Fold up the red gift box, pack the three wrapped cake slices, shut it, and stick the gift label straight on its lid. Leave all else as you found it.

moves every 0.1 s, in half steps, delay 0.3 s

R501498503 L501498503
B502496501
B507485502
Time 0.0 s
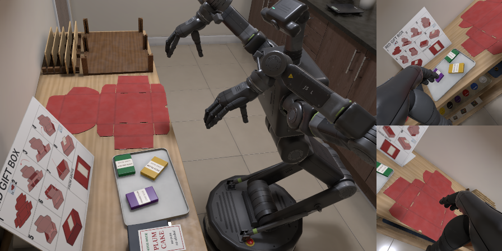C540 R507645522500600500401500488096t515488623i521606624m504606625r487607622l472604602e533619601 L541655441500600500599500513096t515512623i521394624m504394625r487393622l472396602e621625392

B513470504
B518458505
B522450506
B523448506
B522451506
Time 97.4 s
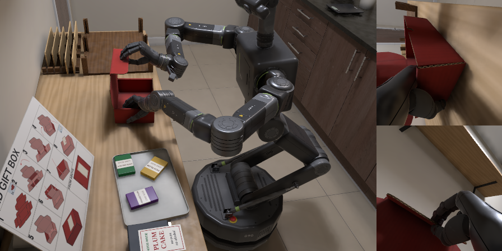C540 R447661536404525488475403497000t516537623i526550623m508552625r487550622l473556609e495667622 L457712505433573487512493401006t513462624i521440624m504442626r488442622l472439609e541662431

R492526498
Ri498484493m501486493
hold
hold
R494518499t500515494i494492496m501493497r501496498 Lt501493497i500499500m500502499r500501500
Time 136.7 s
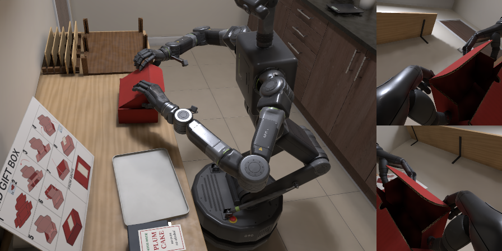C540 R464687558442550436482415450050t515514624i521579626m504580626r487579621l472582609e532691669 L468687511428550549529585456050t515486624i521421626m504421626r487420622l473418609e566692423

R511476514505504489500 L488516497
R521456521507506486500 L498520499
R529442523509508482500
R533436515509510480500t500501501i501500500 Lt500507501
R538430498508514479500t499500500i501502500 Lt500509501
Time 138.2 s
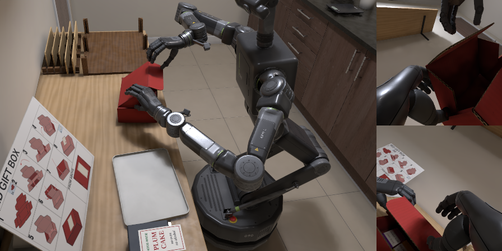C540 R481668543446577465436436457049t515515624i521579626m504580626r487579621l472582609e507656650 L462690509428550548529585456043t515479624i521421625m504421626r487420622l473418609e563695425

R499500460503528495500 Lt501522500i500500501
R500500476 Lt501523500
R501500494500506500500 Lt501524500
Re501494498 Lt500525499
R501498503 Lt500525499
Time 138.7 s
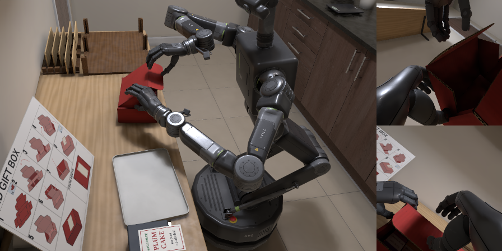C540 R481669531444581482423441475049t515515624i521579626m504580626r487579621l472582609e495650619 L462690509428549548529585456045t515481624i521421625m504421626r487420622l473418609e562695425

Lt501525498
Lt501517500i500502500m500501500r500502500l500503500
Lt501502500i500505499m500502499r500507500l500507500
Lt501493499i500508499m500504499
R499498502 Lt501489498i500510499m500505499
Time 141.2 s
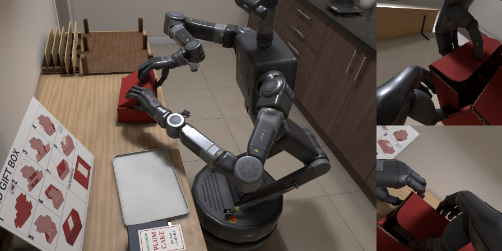C540 R472685531459590490412457477052t515512625i521579626m504580626r487579621l472582609e494657618 L462691509427549548529585456033t514476623i521428625m504428625r487433622l473431609e563696426

R502532501505500480500t500511499i500495500m500497500r500494500l500494500 Lt501512501i500494500m500494500r500489500l500490500
R502524501503500488500 Lt501514501l500496500
R501514503503500495500 Lt502516501r500497500
Lt502517501
Lt502519500
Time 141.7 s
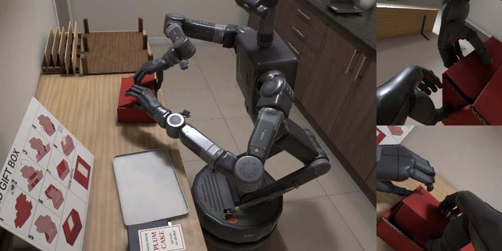C540 R472691530477597494406476476054t515510625i521578625m504579625r487574621l472576609e494658618 L462691509427549548529585456039t514476623i521422625m504422625r487421622l473419609e563696426

R499498502500500500500 L499500502500500500500t502520500
Lt503521500
Lt503521500
L503506499t503520500
Lt502520500
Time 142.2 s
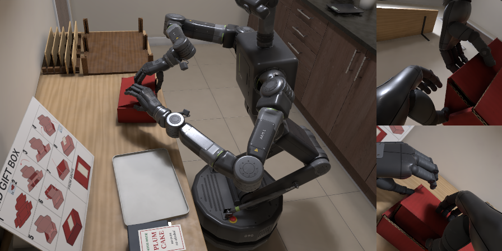C540 R472691530477597494406476476054t516510625i521578626m504580625r487574621l472576609e494658618 L462690509427549548528586457045t515481623i521422625m504421625r487420622l473418609e562696426

R499504502m500497499 Lt502520500
R497508501501500498500 Lt502521500
R496512500502500496500
hold
hold
Rt500511499i500497500 Lt504519499
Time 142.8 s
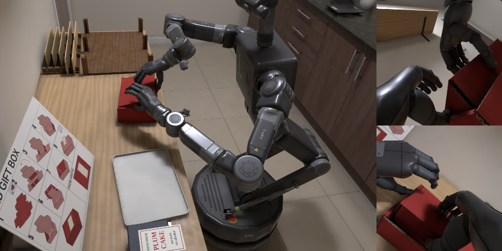C540 R472691530477597493406476476054t515510625i521578626m504579625r487574621l472576609e494659618 L462689509427548548528586457047t515483624i521422625m504421625r487420622l473418609e562695426

Rt500513499i500496500
R497508501
R504506500506500487500t500511499i500498500m501499500r500502500l500501501 Lt504518499
R513502500508498473500t500506499i500502500m501502500r500506500l500504501 Lt504517499
R513502500510498465500t499501500i500504500m500503501r500509500l500508500 Lt504516499
R510508498510498465500t499500500i500502500m500502500r500508500 L502510501t504515499
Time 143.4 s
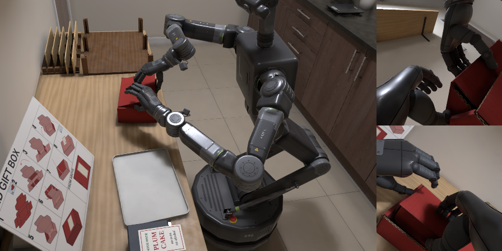C540 R472691530478597494406477476053t515510625i521578625m503579625r487574621l472576609e494659618 L462689509427548548528586456048t515484624i521422625m504421625r487420622l473418609e562695426

R504510497509500467500t499499500i500501500l500506499 L512502497500502496500
R503512499507500470500i500501500l500503500 L528490491499506493500t504514500
R502512501506500478500 L536472475500502487500t504512500
R502516501504498486500 L535454459500494482500t502505500
R502514501 L521444446498484481500t497493501
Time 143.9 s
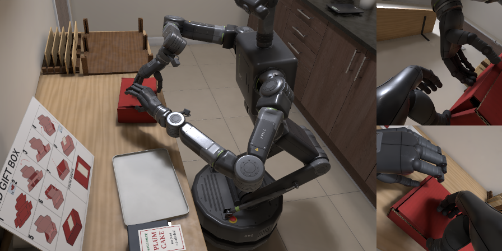C540 R474693530508600502404508475057t515511624i521583625m504583625r487583621l472585609e494659613 L464689508429551549529585456053t517489623i521422625m504421625r487420622l473418609e564692424

R503512504 L506444441498478481500t496490501
R503496508497494501500 L487448439499474479500t497492501e524404482
R501470516496486503500i501499500 L472454438499474478500e510418494
R497446534494478508500e509478551 L463456438497476479500e502426501
R492436558490470513500 L462458444496476480500e493432506
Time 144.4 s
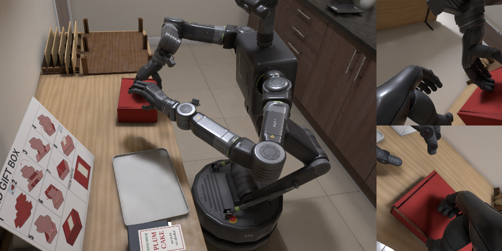C540 R474695530512599503404513474058t515510624i521584625m504583625r487583621l472586609e494660613 L468678496432561541546579460052t516488624i521422625m504421625r487420622l473418609e571672416

R491442584488466516500 L464460450497478483500e490438506
R490462601489464515500 L471470462498482486500
R487470607489464515500 L479478475500488491500
R486474609489464515500 L490490489
R488474609489466515500
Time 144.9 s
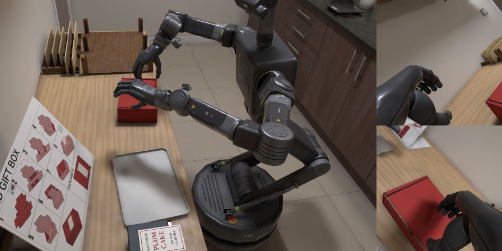C540 R472683543503600498412501452058t515510624i521583625m504583625r487583621l472586609e497657629 L459669480437573526567568470050t516486624i521422625m504421625r487420622l473418609e571653417

R488474609489466515500
R487474611489464515500e580516589
R487476607490466513500e579512577
R488478592490470513500 L502498501
R489482574493476510500
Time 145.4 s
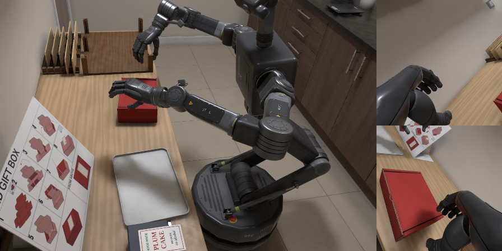C540 R468675573491599486435483426058t515510624i521583625m504583625r487583621l472586609e517665663 L457668477438575524570567473050t516486624i521422625m504421625r487420622l473418609e570650417

R495488548497484507500
R499494522498492504500
hold
hold
R502498501
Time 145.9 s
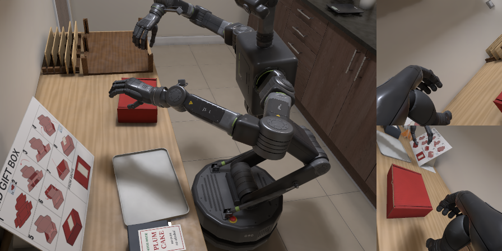C540 R465672589487597478451474417058t515510624i521583625m504583625r487583621l472586609e528666672 L457668478438575524570567473050t516486624i521422625m504421625r487420622l473418609e570650417

hold
R503498504 B500500501
R503498508500502500500 B499500503
R503498512 B499500506
R504498515500504500500 B499501508
R504498520500504500500 B498501510
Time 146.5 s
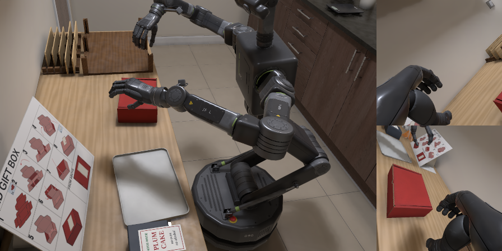C540 R465672589487597478452474416058t515510624i521583625m504583625r487583621l472586609e528666672 L457668477438575524570567473050t516486624i521422625m504421625r487420622l473418609e570650417

R505498522500506500500 B497501512
R506498528500506500500 B497501515
R506498532500506500500 B497501517
R505498534500506500500 B497501518
R505498537500508500500 B497501519
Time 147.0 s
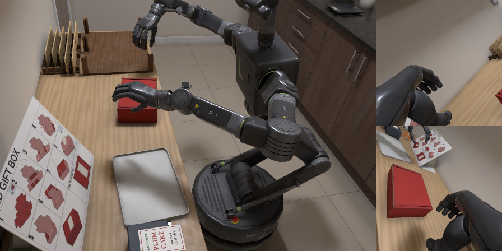C540 R465672589487597477451474417058t515510624i521583625m504583625r487583621l472586609e528666672 L462668471437575521571567476050t516486624i521422625m504421625r487420622l473418609e578650416

R507498541502510501500 B497501521
R507498543502510501500 B496501522
R506498544500510500500 B495501523
R507498545500508500500 B495501523
R507498548500508500500 B496501524
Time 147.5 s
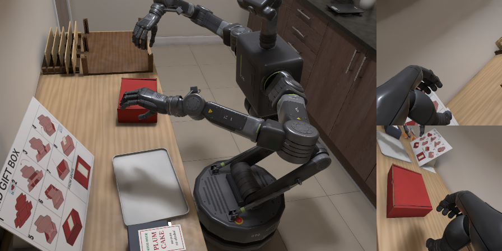C540 R465672589487597478451474417058t515510624i521583625m504583625r487583621l472586609e529665672 L470668461436575517572567481050t516486624i521422625m504421625r487420622l473418609e589650415

R506498548500510500500 B496501524
R507500546501510498500 B496502524
R507498545501510498500 B496502524
R507496543500510500500 B496501524
R507496543500510500500 B496501523
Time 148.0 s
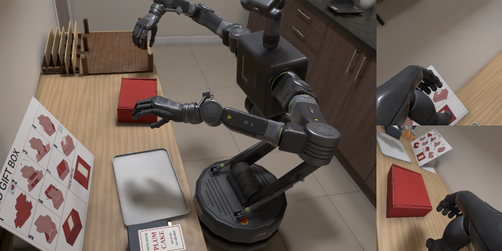C540 R465672589487597478451474416058t515510624i521583625m504583625r487583621l472586609e530664671 L480668451434575511574567487050t516486624i521422625m504421625r487420622l473418609e601650415

R506498543500508500500 B496501521
R505498541500508500500 B496501520
R505500536500508500500 B496501519
R506498532500508500500 B497501518
R505498530500506500500 B497501516
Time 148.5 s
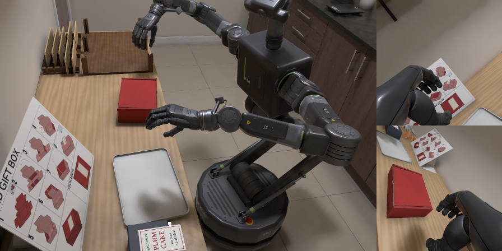C540 R464672589487597478452474416058t515510624i521583625m504583625r487583621l472586609e532661670 L491668441434575506574567493050t516486624i521422625m504421625r487420622l473418609e615650415

R504498528500506500500 B498501514
R503498523 B498501512
R502498518500504500500 B498500510
R501498513e506504503 B498500507
R503498511500502500500 B499500505
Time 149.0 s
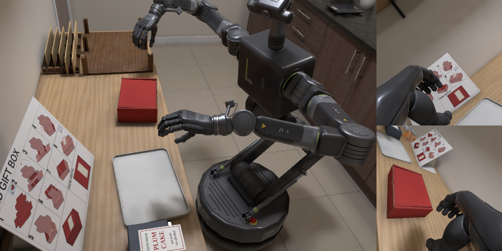C540 R465672589487597478451474416058t515510624i521583625m504583625r487583621l472586609e534659670 L500668435433575502575567498050t516486624i521422625m504421625r487420622l473418609e625650416

hold
hold
hold
hold
hold
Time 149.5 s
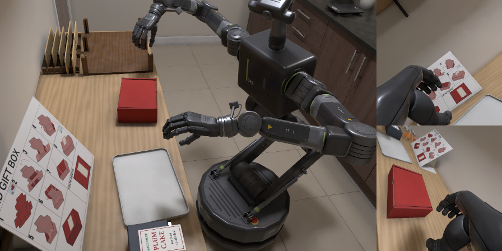C540 R465672589487597477452474416058t515510624i521583625m504583625r487583621l472586609e534659669 L503668433433575500575567499050t516486624i521422625m504421625r487420622l473418609e630650417

L510502479500498500500
L519506454500494500500
L531512426500492500500
L537516412500490500500
L540516400501488501500
L540516397500488500500e534518503
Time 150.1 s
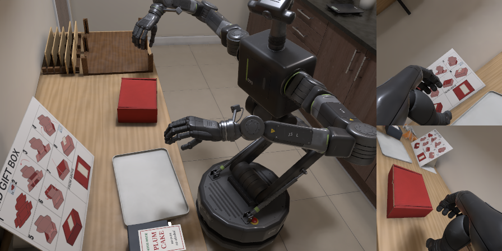C540 R464672589488597477452474416058t515510624i521583625m504583625r487583621l472586609e534659669 L505668427433575499575567501050t516486624i521422625m504421625r487420622l473418609e632650417

L540516397500488500500
L540520397500488500500
L540518397499488501500
L540518397499488501500
L537516406500490500500
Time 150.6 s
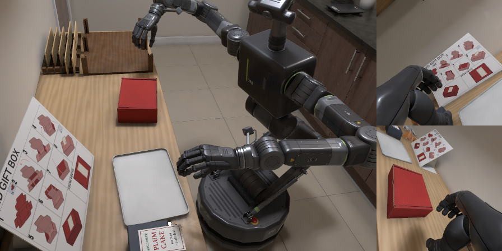C540 R465672589487597478452474416058t515510624i521583625m504583625r487583621l472586609e534659669 L515673402434575492574567509050t516486624i521422625m504421625r487420622l473418609e641653418

L534514412500490500500
L528510428499492499500
L521508449499494499500
L512504472
L504500490499498501500
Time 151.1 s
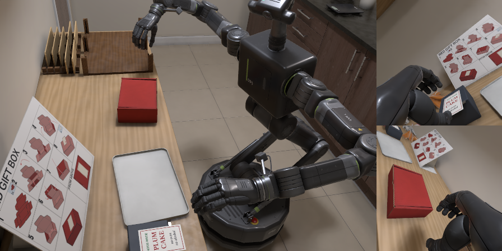C540 R465672589487597478452474416058t515510624i521583625m504583625r487583621l472586609e534659669 L525678377435574486573567516050t516486624i521422625m504421625r487420622l473418609e644661419

hold
L500498500
hold
hold
L497508503498502507500t499495500i500505500m500505500r500506500l500505500
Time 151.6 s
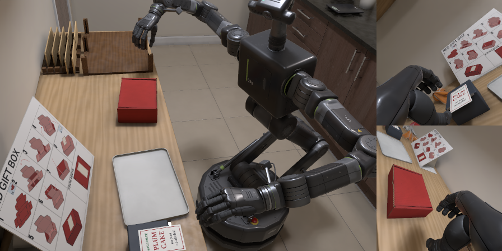C540 R465672589487597478452474416058t515510624i521583625m504583625r487583621l472586609e534659669 L527679372435574484572567517050t516486624i521422625m504421625r487420622l473418609e644662418

L494520503498502513500t499489500i500511500m500511500r500511500l500511500
L496530501497500517500t500489500i500511500m500512500r500512500l500511500
L493524501495500515500t500490500i500504500m500505500r500506500l500504500
L490520504496500513500t500498500i500504500m500504500r500504500l500504500
L493516501497500511500t500498500
